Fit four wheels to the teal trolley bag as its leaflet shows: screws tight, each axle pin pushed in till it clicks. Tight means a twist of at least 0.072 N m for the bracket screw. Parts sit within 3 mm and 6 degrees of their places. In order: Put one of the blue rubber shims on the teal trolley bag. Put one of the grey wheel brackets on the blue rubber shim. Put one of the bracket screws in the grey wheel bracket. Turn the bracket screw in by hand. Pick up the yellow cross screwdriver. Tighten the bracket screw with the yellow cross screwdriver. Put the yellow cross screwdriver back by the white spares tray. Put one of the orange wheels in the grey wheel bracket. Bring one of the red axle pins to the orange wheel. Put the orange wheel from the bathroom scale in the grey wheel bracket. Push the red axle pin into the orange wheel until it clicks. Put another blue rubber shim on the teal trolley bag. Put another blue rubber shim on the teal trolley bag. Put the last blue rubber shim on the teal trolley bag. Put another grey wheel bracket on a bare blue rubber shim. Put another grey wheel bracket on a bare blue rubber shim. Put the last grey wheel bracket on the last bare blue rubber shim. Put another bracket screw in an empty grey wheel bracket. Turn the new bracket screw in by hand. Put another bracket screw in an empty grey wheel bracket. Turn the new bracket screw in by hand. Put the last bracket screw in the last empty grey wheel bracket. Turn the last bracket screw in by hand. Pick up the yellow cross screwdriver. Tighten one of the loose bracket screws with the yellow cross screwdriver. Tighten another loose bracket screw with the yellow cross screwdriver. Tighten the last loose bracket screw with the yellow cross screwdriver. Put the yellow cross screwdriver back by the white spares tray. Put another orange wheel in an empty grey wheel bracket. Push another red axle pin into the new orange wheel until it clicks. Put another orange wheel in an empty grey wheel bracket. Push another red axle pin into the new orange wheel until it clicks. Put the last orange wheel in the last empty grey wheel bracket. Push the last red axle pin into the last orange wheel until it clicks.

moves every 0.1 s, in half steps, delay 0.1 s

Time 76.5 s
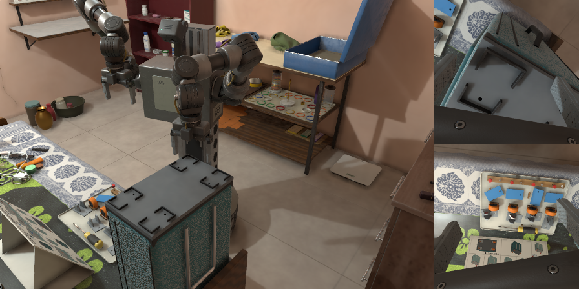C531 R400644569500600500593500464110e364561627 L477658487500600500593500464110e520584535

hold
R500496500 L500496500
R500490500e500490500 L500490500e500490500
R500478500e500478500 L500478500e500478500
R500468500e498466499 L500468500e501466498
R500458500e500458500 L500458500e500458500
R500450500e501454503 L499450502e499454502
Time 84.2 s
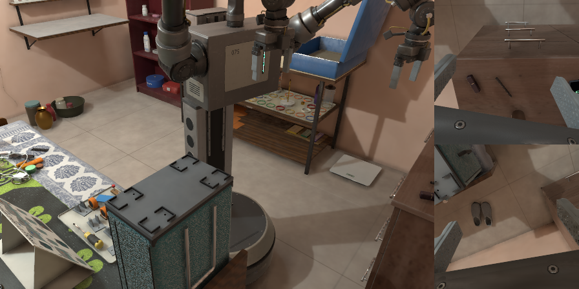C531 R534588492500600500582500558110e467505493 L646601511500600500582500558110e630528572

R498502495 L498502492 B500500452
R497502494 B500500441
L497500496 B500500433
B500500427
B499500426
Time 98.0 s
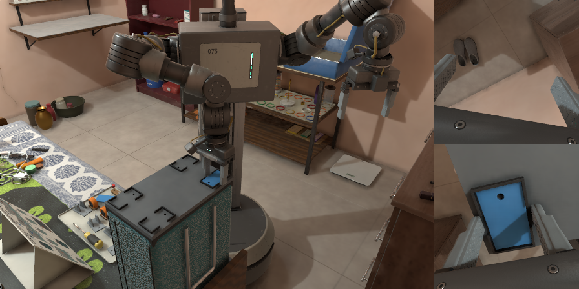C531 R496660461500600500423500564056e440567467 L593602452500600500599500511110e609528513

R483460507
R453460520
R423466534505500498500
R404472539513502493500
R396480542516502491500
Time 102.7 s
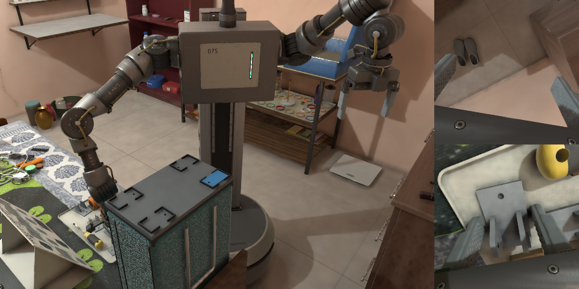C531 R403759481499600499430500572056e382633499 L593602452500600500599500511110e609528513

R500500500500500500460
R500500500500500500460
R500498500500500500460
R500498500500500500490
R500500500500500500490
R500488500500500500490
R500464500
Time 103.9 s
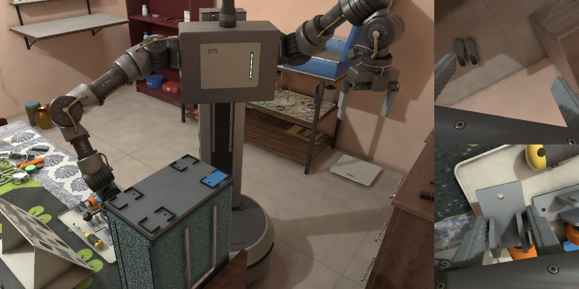C531 R403741482499600499430500572045e371618502 L593602452500600500599500511110e609528513

R498386508
R503386506504500497500
R508386506505500496500
R513384505507498490500
R520386504509498487500
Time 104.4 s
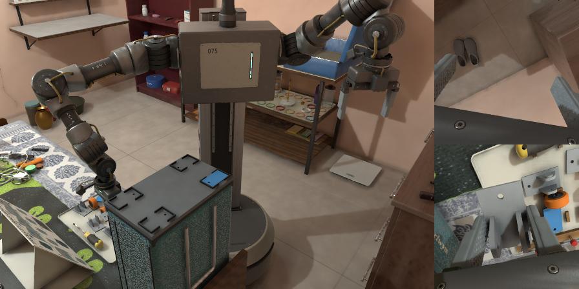C531 R403709484503600501430501571045e361602511 L593602452500600500599500511110e609528513

R526386503511498483500e483450523
R531388501511498483500e488452514
R539388498510498485500
R546392495508496489500
R555396491507496488500
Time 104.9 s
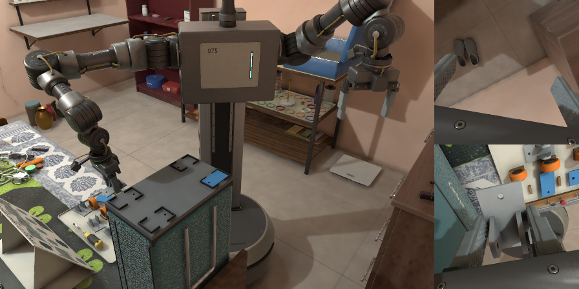C531 R412681484515599508429505570045e358591515 L593602452500600500599500511110e609528513

R563400488506498489500
R571408486505498491500
R579414484504496493500e535444451
R588424479e548434440
R594434478501498498500
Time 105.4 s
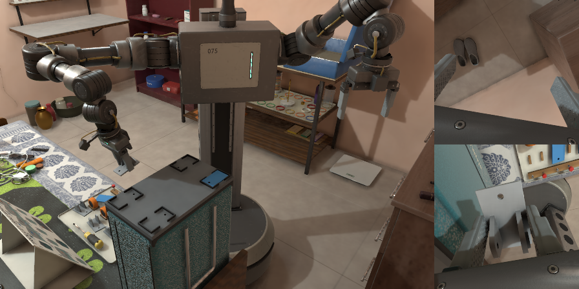C531 R430658480521597511428508569045e365579505 L593602452500600500599500511110e609528513

R600446474
R604456472498498499500
R607466469497496501500
R607476469496496503500e593466428
R608486467493498505500e603468431
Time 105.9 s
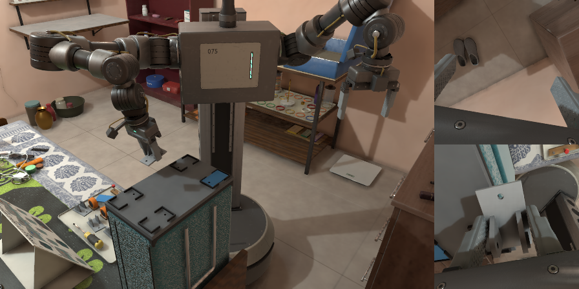C531 R453648474520597511426508567045e385569487 L593602452500600500599500511110e609528513

R609494466492498507500e613474434
R609504466491498509500e622482438
R607510466490498510500e624488446
R605518466490498510500e631494455
R600524465490498510500
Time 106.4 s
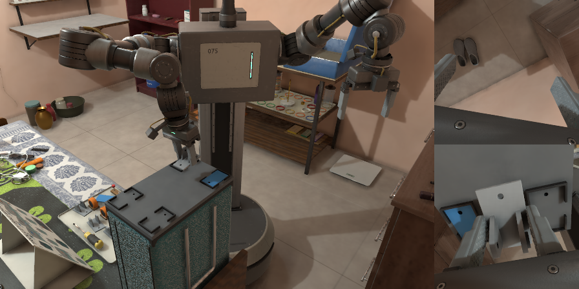C531 R483649464512599503424507565045e416564472 L593602451500600500599500511110e609528513

R589528470492498507500
R571526477495498504500
R544520485
R520510493
hold
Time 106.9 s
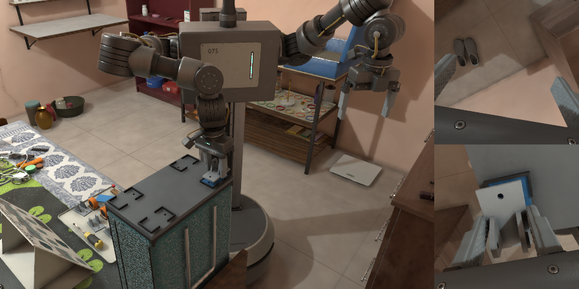C531 R499655459507600500423506564045e435567467 L593602451500600500599500511110e609528513

hold
hold
R495508509496500495500
R489516517493500492500
R487518516
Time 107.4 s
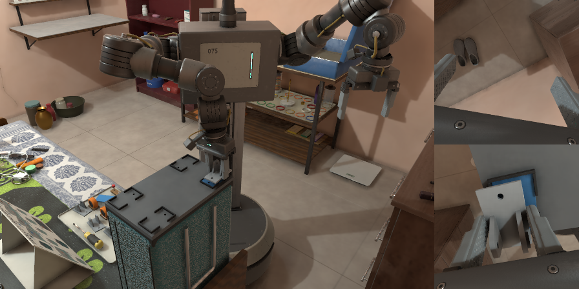C531 R498656460510600498423508564045e432569467 L593602451500600500599500511110e609528513

R492514507
R496508498
R497504496499500502500
R496502498495500504500
R495504502491500509500
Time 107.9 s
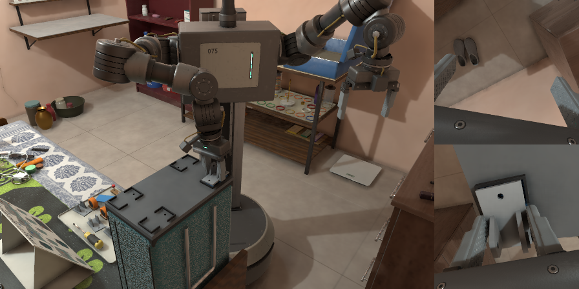C531 R496658461511599496423511563045e431570467 L593602452500600500599500511110e609528513

R495504502496500512500
R495504502504502514500
R500504500509500514500e536486501
R500504500508500511500
hold
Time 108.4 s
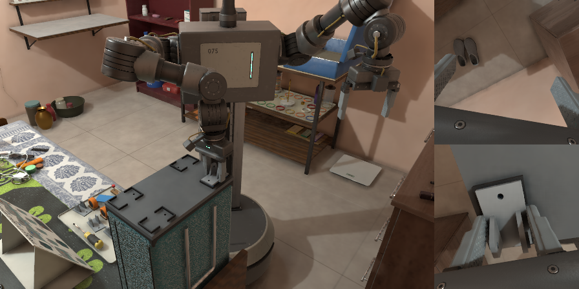C531 R496660461501600498423502563045e439568467 L593602451500600500599500511110e609528513

hold
hold
hold
hold
R500500500500500500511
hold
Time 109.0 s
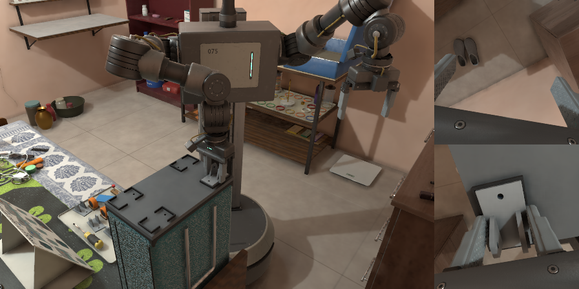C531 R496660461500600499423501564045e440568467 L593602452500600500599500511110e609528513

hold
hold
R500476500e503478506
R500432500e500434521
R490414506504496497500e485418528
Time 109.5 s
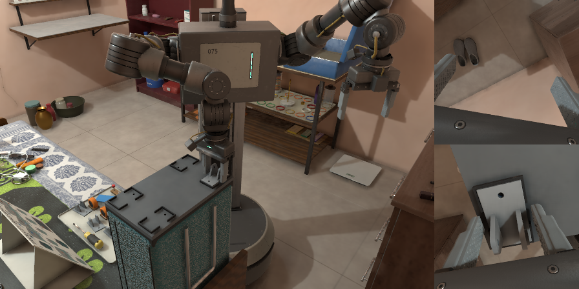C531 R496654461500600499423501564056e440562469 L593602451500600500599500511110e609528513

R469438520512488495500e454446523
R445466530521478491500e423480516
R428478536525472486500
R419484541525470484500
R416488546525470484500
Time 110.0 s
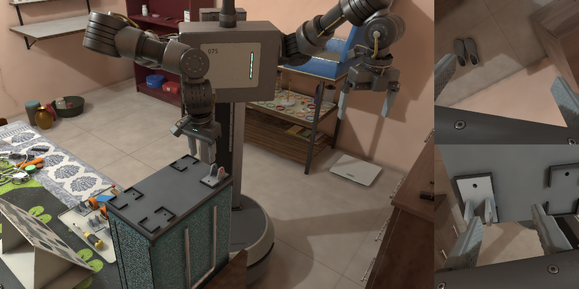C531 R481643469508598517411500546056e420556474 L593602451500600500599500511110e609528513

R414492549522468485500
R411498552518468483500
R410508554518466480500
R406520556516466479500
R408532557513466480500
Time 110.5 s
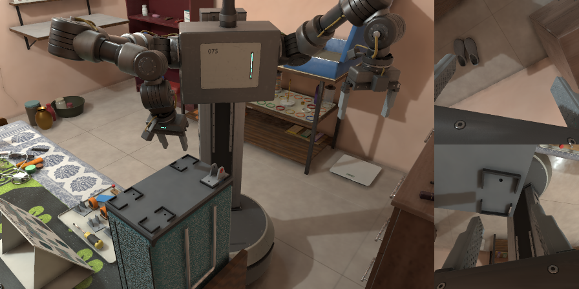C531 R458645483517592535402510519056e394562483 L593602451500600500599500511110e609528513

R411542559510466481500
R415554561508464481500
R422568560504462480500
R432582559500462479500
R442592553497464480500
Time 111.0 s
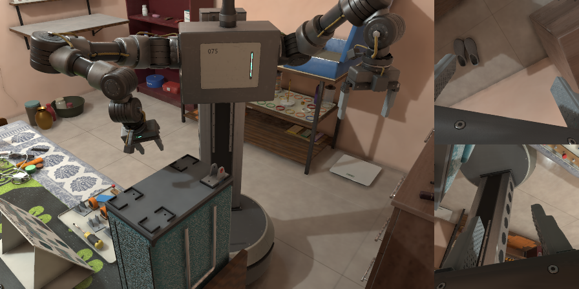C531 R439662498520587544405528489056e375575494 L593602452500600500599500511110e609528513

R453598550493466483500
R464606546491464484500
R476610541485464485500
R483614536483464486500
R487614532481466490500e501578503
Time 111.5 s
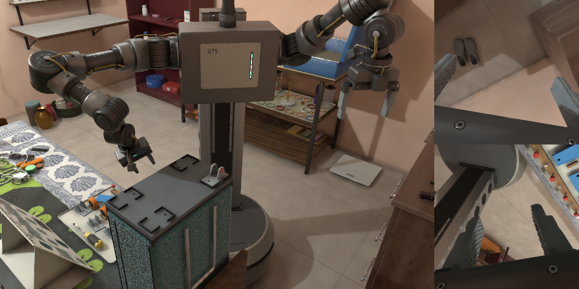C531 R431690508518589541418537457056e370592498 L593602452500600500599500511110e609528513

R494614528480466491500
R501612523477466492500
R507610520475466496500
R511604517474466497500
R513602514473466499500e525582500
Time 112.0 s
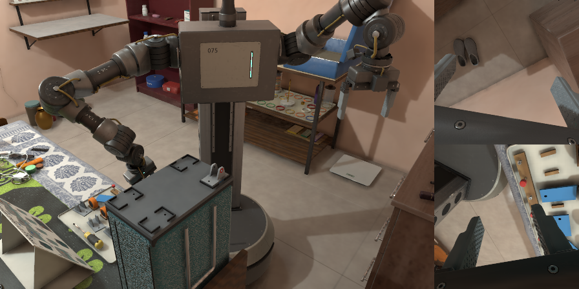C531 R432715514512595530435530431056e375612496 L593602452500600500599500511110e609528513

R514600512472468501500e527584505
R516596509471470503500
R520586506472470505500
R520580504474472506500
R517566502476478507500
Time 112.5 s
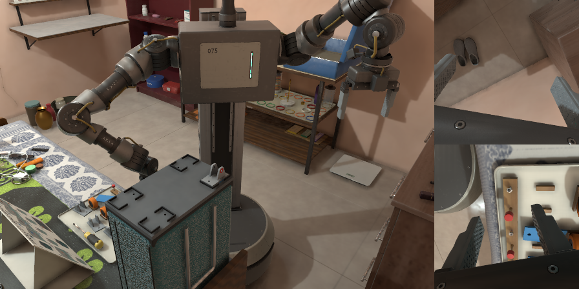C531 R436739516504599510456510411056e384632496 L593602452500600500599500511110e609528513

R512552499481482506500
R509532500486488504500
R504516500
hold
hold
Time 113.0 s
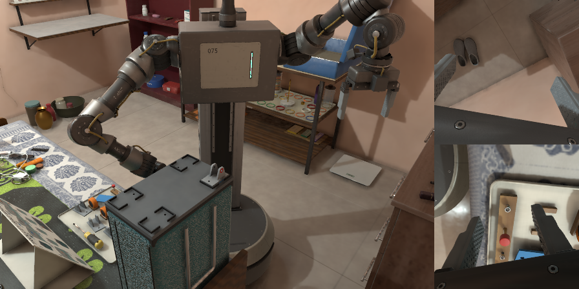C531 R438746516500600500464500407056e388639497 L593602452500600500599500511110e609528513

hold
R500498500500500500462
hold
R500500500
hold
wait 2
